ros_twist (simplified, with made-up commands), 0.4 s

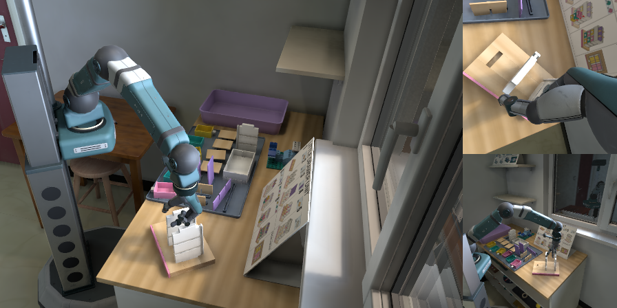R 233 -545 159, -60 1 -80, 80 -2 -60, 0, tips 67 28 114, 21 47 121, 5 40 64. Base. Camera 49 -1319 948, 34 75 -56, 92 -38 5

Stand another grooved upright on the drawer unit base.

twist: {linear: {x: 0.000, y: 0.000, z: -0.031}, angular: {x: 0.00, y: 0.00, z: 0.00}}
gripper: {position: 0.000}
thumb: {thumb_x: 0.000, thumb_y: 0.000, thumb_z: 0.000}
index: {index_x: 0.000, index_y: 0.000, index_z: 0.000}
middle: {middle_x: 0.000, middle_y: 0.000, middle_z: 0.000}
cmd_vel: {linear: {x: 0.000, y: 0.000}, angular: {z: 0.000}}
